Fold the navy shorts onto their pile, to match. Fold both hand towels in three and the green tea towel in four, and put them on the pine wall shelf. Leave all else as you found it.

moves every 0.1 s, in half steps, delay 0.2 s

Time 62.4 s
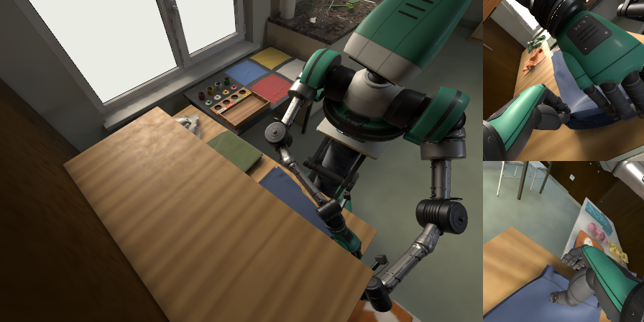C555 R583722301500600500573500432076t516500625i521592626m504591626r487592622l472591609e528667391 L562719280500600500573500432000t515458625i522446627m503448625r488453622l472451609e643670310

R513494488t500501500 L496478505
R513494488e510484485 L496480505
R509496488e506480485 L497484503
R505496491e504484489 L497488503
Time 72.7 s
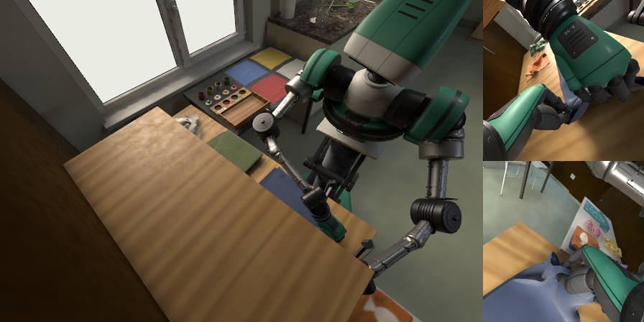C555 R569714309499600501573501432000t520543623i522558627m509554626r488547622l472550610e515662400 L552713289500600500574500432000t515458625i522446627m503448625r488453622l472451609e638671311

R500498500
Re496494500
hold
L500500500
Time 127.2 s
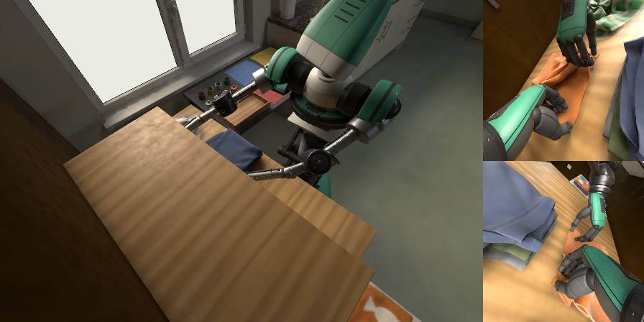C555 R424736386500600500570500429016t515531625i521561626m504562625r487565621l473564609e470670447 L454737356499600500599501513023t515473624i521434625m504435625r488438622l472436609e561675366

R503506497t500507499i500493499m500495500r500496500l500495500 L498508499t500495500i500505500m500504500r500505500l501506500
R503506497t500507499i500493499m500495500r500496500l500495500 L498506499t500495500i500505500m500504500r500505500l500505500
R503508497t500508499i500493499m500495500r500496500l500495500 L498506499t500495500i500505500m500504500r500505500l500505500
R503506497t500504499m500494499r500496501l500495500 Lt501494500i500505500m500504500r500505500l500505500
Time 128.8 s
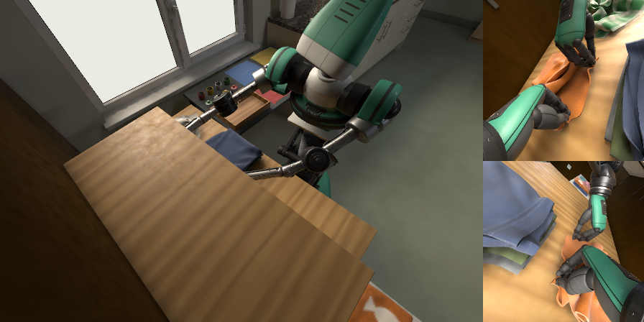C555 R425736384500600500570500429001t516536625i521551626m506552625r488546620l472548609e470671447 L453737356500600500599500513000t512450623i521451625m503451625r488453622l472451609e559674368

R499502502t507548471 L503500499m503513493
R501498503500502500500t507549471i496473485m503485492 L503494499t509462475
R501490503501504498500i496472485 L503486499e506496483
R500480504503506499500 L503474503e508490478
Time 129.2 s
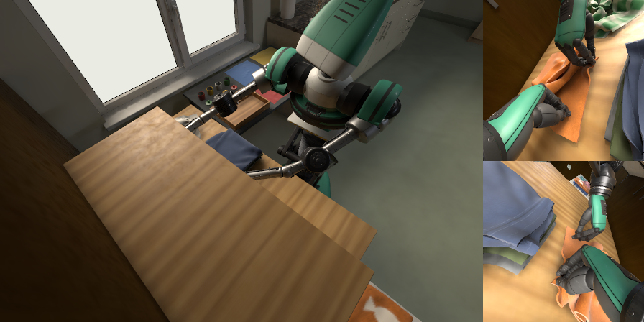C555 R425736384500600500570500428000t515536625i521551626m502551625r489545620l472548609e470672449 L453737356500600500599500513000t513448622i521452625m503451625r488453622l472451609e560674367

R503472503502508501500 L506466507e510488474
R504466506500512500500 L508462507500498500500e511486470
R505464508500516500500 L507464509e509482469
R505464510500518500500 L509464510501498498500t502509502i500498501m501499500r500496500l500496500e509478469
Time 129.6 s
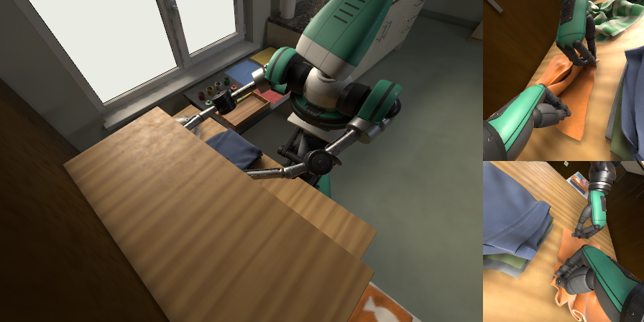C555 R425731385500600501565500424000t515536625i522551626m503551626r489544620l472548609e468672455 L454731356500600500599500513000t513448622i522452625m503451625r488453622l472451609e562672362

R507466511500516500500 L509466510501496498500t501509501i501498501e510478474
R507470511500514500500 L510470508t501509501i501498501l500497500e508482478
R507478509500510500500 L508478507t500507500m500498500e506484485
R504484506501508498500 L507486505t500503500i500501500m499499501e504486489
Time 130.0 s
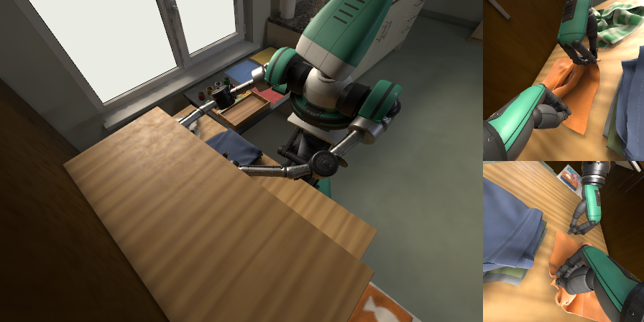C555 R426724387500600501556501417000t515536625i522551626m503551626r489544620l472548609e467673465 L456724358500600500599500516000t513452622i523449626m503451625r488450622l472447609e564668356

R503490503 L502492505m499498501
L501498503t500501500i501500500
Lt499502500
hold
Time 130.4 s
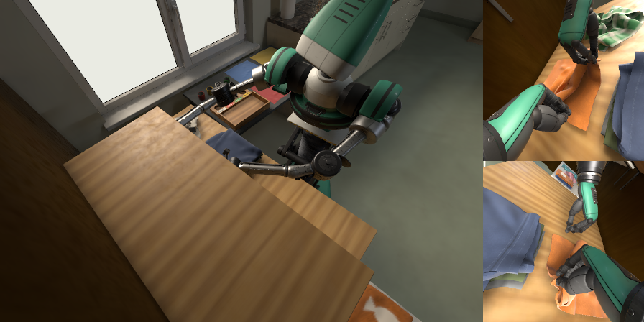C555 R427722388501600501553500416000t515536625i522551626m503551626r489544620l472548609e466673468 L457722359501600500599499516000t513453621i524450626m503451625r488450622l472447609e564666355

Lt499502500
Li501499500m499498501r500499500
L497502501t499509501i501493501m499491502r499493501l499494501
L494506504t499524503i502481504m498479504r500485501l498481502e494494504
L490510505t499535502i501470502m498474502r499476501l499476501e490490509
L487514506t500529501i499475500m500479500r501476499l501477499e485492516
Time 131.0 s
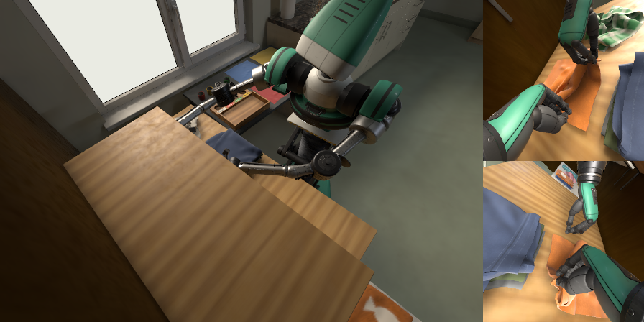C555 R427722388501600501554500416000t515536625i522551626m503551626r489544620l472548609e466673468 L456723359501600500599499516004t513461622i525443627m502442627r487443623l471441611e564666356

L485518507499502502500t501517500i499486498m502485498
L486522508499504502500t501506500i497494498l502492498
L490524505t501501500m501496499r500497500
L492524504502502501500i498499499m501499499
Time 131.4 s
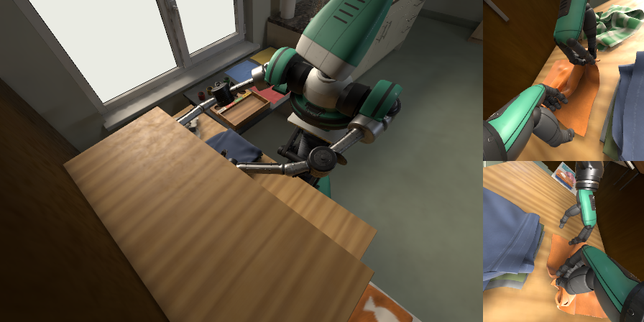C555 R427722388501600501554500416000t515536625i522551626m503551626r489544620l472548609e466673468 L453727361500600500599500514056t513489624i523419627m503418626r488419622l472417609e561666359

L496524500t501499500
L499526502i499500499
L500526500
L500522500t501499501
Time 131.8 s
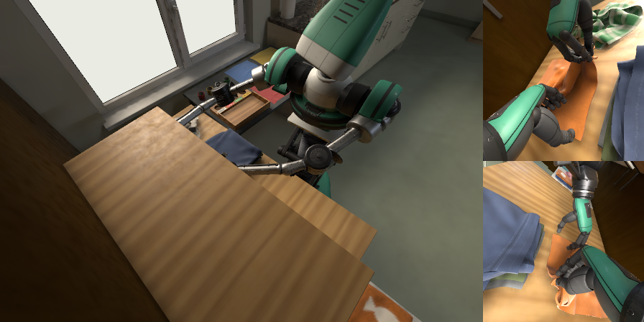C555 R427722388501600501554500416000t515536625i522551626m503551626r489544620l472548609e466673468 L452732361500600501599500513055t514489623i522418626m503418626r488419622l473416609e559668363

L500516500i499500500
L502512501
L500508500
hold
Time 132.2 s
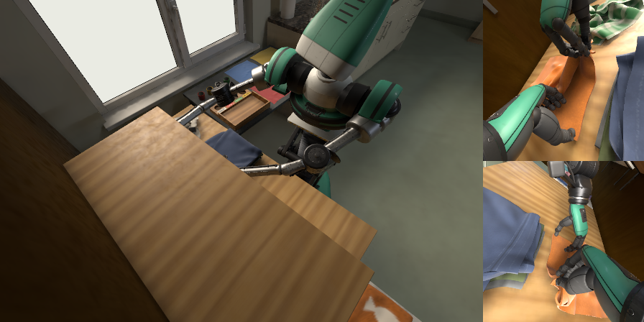C555 R427722388501600501554500416000t515536625i522551626m503551626r489544620l472548609e466673468 L452735361500600501599500513054t515488624i521418625m503418626r488419622l473416609e559669365

hold
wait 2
L502502501
L502506501
L500508500
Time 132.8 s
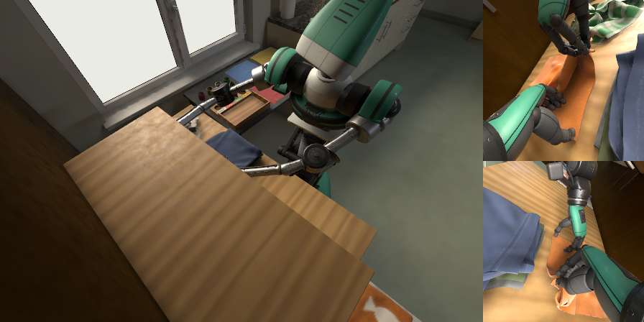C555 R427722388501600501554500416000t515536625i522551626m503551626r489544620l472548609e466673468 L452736361500600501599500513054t515488624i521418626m503418626r488419622l473416609e559669365

L500508500
L500508500
L502508501m501500500
L502508501
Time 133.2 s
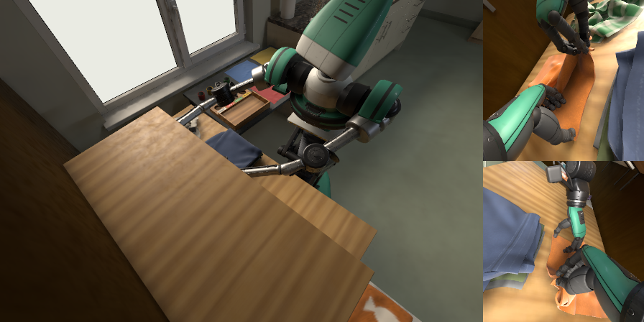C555 R427722388501600501554500416000t515536625i522551626m503551626r489544620l472548609e466673468 L452737361499600500599500513054t515488624i521419626m504419625r488419622l473416609e558670366

Lt501500500i501500500
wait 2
Lt500495500i500505500m500505500r500505500l500506500
L500508500
Lr500505500l500506500
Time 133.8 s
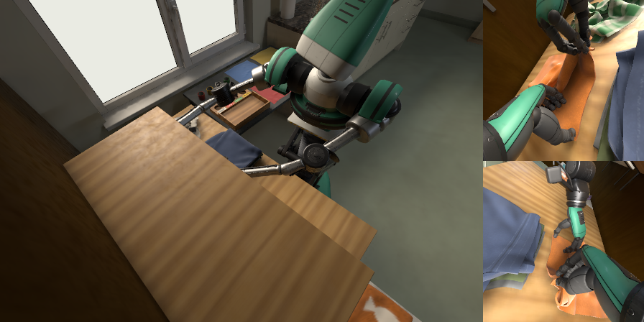C555 R427722388501600501554500416000t515536625i522551626m503551626r489544620l472548609e466673468 L452737361499600500599501513054t515488624i521419625m504419625r488419622l473417609e558670366

Lt500495500i500505500m500505500r500506500l500506500
Li500505500r500506500l500506500
Lt501495500i500505500m500504500r500506500l500506500
Lt501495500i500506500m500504501r500506500l500505500
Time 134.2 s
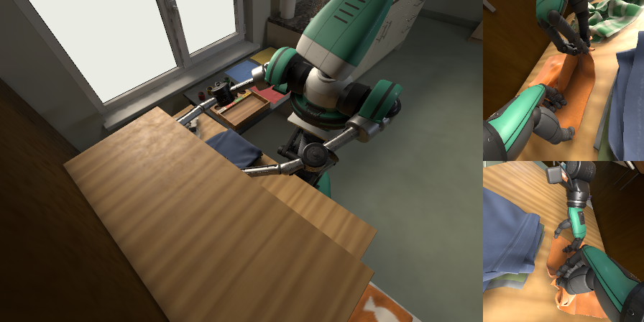C555 R427722388501600501554500416000t515536625i522551626m503551626r489544620l472548609e466673468 L452737361499600500599501513044t514484624i521425626m504425625r488428622l473427609e558670367

Li500506500m500504501r500506500l500505500
Lt500495500i500506500m500504500r500506500l500505500
Lt500495500i500506500m500505500r500506500l500505500
Lt500494500i500506500m500505500r500506500l500504500
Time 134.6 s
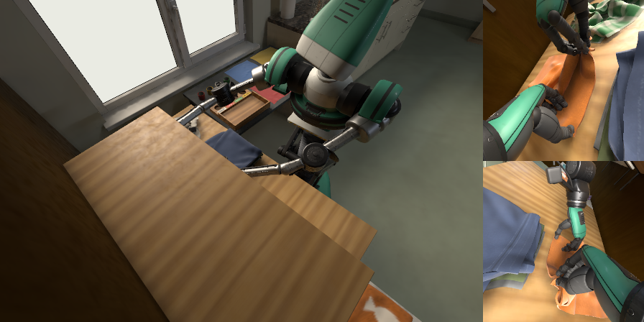C555 R427722388501600501554500416000t515536625i522551626m503551626r489544620l472548609e466673468 L452737361499600500599501513037t515481625i521430626m504429625r488434622l473432609e558670367

L503506499t500494500i500507500m500505500r500506499l500504500
L503508499t500494500i500507500m500505500r500506499l500504500
Lt500494499i500508499m500505500r500506500l500504500
Lt500493499i500508499m500505500l500504500
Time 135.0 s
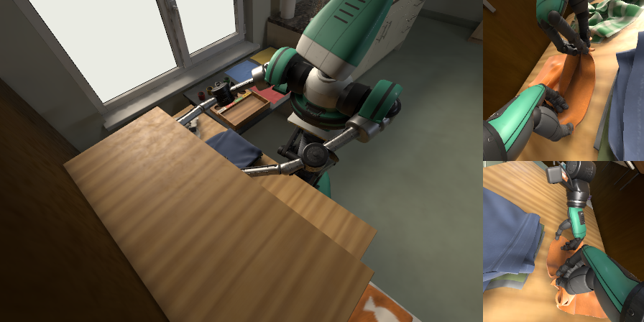C555 R427722388501600501554500416000t515536625i522551626m503551626r489544620l472548609e466673468 L451737361499600500599501513024t514475625i521437626m504436625r488443621l473438609e558670367

Lt501494500i500508499m500505500r500505500l500504500
Lt501495500m500504500r500506500l500504500
Lt500495500i500506499m499504500r500506500l500504500
Lt500494500i500506500m499504500r500505500l500504500
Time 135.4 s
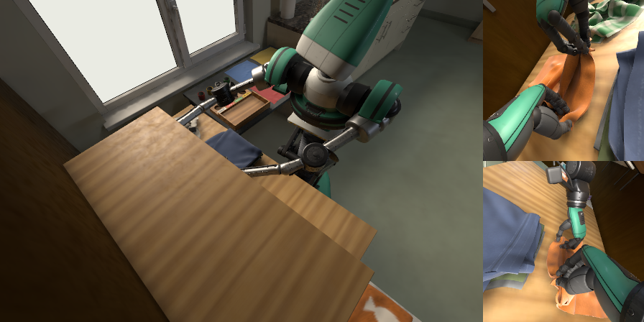C555 R427722388501600501554500416000t515536625i522551626m503551626r489544620l472548609e466673468 L452737361499600500599501513012t515470624i521444626m504441625r487449622l472443609e558670367

Lt500494500m500504501l500505500
Lt501494500i499506500m500504501l500505500
Lt501493499i499506498m500505500l500505500
Lt500492499m500506499
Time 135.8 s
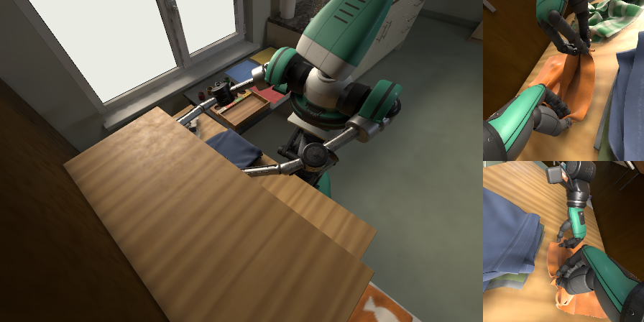C555 R427722388501600501554500416000t515536625i522551626m503551626r489544620l472548609e466673468 L452737361499600500599501513004t515466625i521448626m504445626r487453622l472449609e558670367

Lt500496499i500503499m500506499
Lm500506500
Lt501489497i500505498m500501499
Lt503472489i498514494m501505497
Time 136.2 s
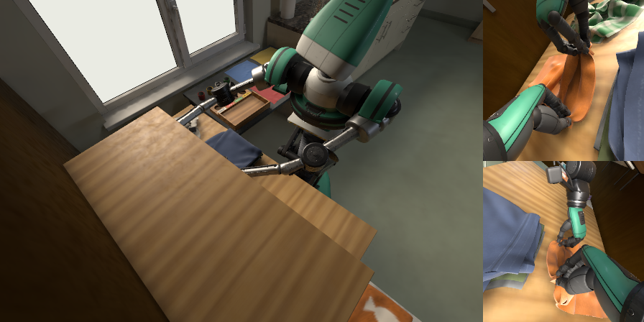C555 R427722388501600501554500416000t515536625i522551626m503551626r489544620l472548609e466673468 L451737361499600500599500513001t514466625i521450625m504451626r488453622l472451609e558670367

Lt506457478i497522489m501509494
Lt508452472i497526486m501511494
hold
L501508498
hold
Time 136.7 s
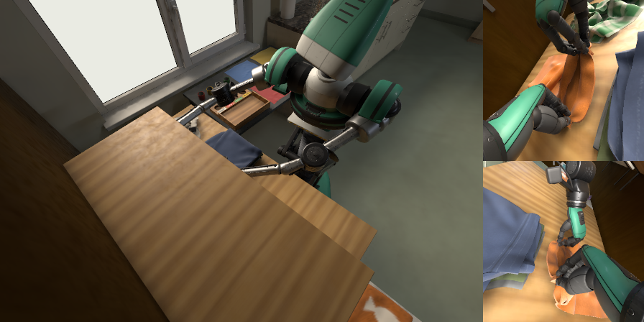C555 R427722388501600501554500416000t515536625i522551626m503551626r489544620l472548609e466673468 L452737361500600501599500513000t513463625i521451625m503451624r488453622l472451609e558670367

L499508497
hold
L499508497t508453472m502512494
hold
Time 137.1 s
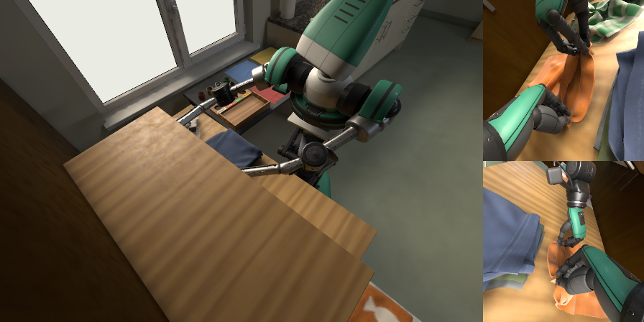C555 R427722388501600501554500416000t515536625i522551626m503551626r489544620l472548609e466673468 L451737361500600501599500513000t513463625i521451625m503451624r488453622l472451609e557670368

L498508499
Lt508453472
L498508499
L498508499
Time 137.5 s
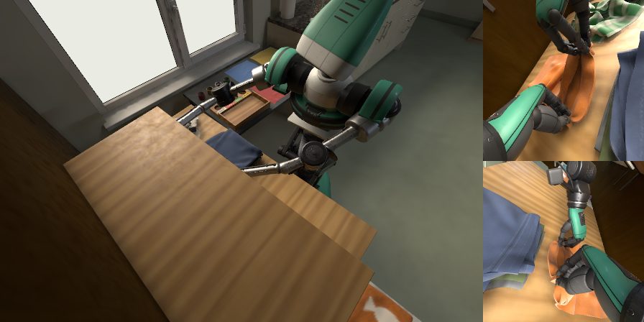C555 R427722388501600501554500416000t515536625i522551626m503551626r489544620l472548609e466673468 L451737361500600500599500513000t514462625i522451625m505451625r488453622l472451609e557669369

L498506499
L498506499
L498508499
L498508499
